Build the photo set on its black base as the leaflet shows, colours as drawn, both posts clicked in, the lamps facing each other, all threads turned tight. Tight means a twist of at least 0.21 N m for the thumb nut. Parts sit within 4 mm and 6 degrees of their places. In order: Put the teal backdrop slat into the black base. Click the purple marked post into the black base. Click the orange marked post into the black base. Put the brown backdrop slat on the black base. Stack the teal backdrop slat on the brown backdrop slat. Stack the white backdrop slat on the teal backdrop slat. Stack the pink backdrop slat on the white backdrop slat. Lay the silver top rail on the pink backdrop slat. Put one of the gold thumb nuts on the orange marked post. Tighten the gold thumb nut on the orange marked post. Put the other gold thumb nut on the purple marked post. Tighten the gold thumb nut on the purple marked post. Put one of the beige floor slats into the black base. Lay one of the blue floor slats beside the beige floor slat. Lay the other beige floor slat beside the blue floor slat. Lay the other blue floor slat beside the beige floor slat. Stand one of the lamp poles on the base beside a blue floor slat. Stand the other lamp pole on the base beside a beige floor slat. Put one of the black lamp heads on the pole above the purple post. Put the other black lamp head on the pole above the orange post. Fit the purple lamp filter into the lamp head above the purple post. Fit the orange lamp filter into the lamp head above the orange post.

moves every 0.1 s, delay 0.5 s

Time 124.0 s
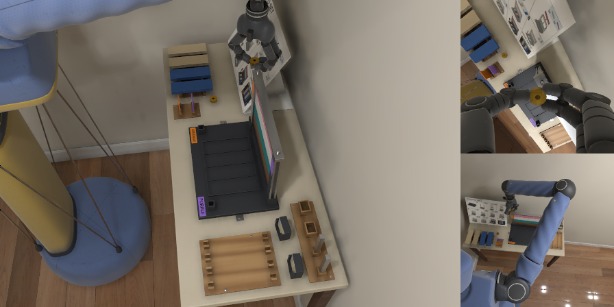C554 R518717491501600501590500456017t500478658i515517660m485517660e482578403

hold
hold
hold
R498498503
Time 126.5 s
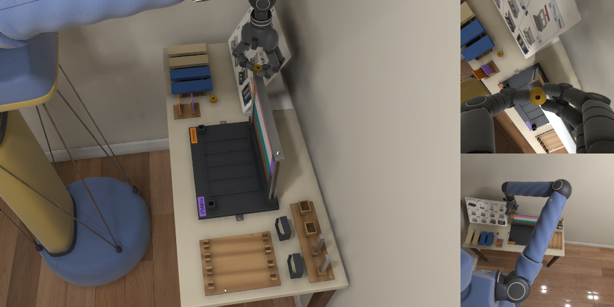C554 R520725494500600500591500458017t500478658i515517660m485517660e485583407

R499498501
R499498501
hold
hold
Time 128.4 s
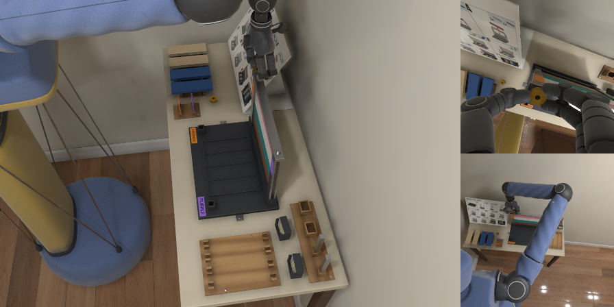C554 R520726494500600500530500405016t500478658i515517660m485516660e487591403

R498499501500547500500
R498499501500548500500e502513497
R499499501499548500500
R499499501500547500500
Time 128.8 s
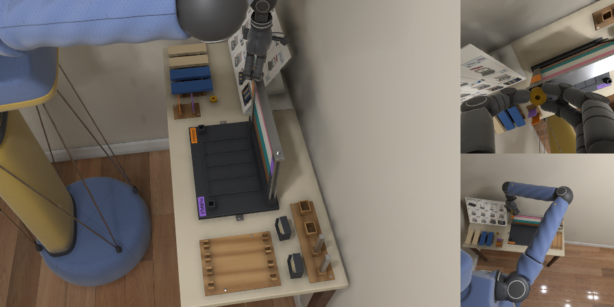C554 R520726494500600500467500406016t500478658i515517660m485516660e488598400

R498499501500548500500e502514496
R498499501500548500500
R499499501500548500500
R499499501500547500500e501511497
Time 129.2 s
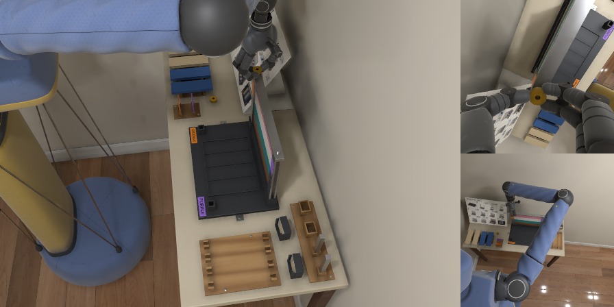C554 R520726494500600500409500459016t500478658i515517660m485516660e489603398

R498499501500548500500
R498499501500547500500
R498499501500548500500e501512497
R499499501500548500500
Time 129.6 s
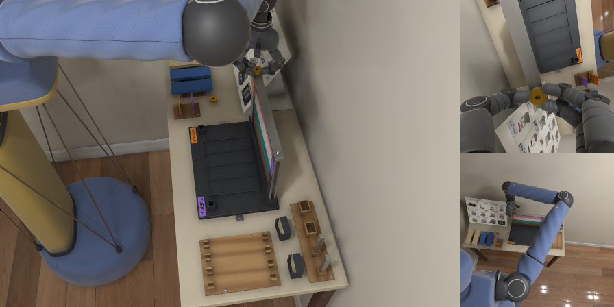C554 R520726494500600500404500530016t500478658i515517660m485516660e489608396

R498499501500548500500
R498499501500547501500e501510498
R498499501500546501500
R498499501500545500500e500494503
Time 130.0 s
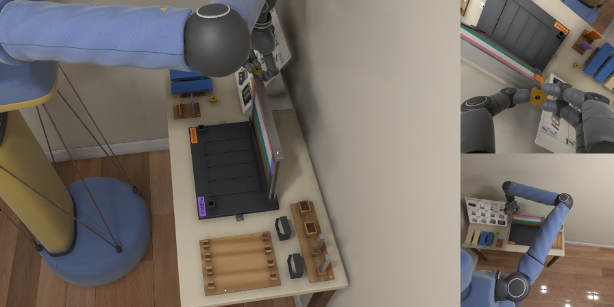C554 R520726494500600500448500585016t500478658i515517660m485516660e490613395

R498499501500545500500e499490501
R498499501500546500500
R499498501500547500500
R499499501500547500500e501511499
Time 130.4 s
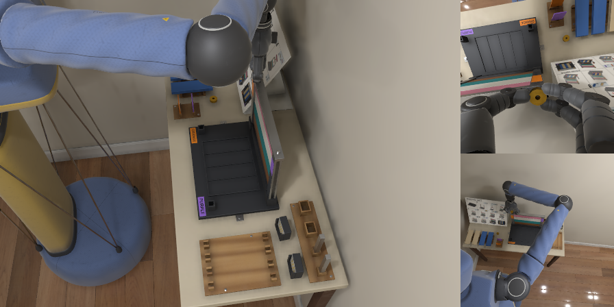C554 R520726494500600500508500600016t500478658i515517660m485516660e490617394

R498499501500545500500
R498498501500528500500
hold
R498499501500501500500
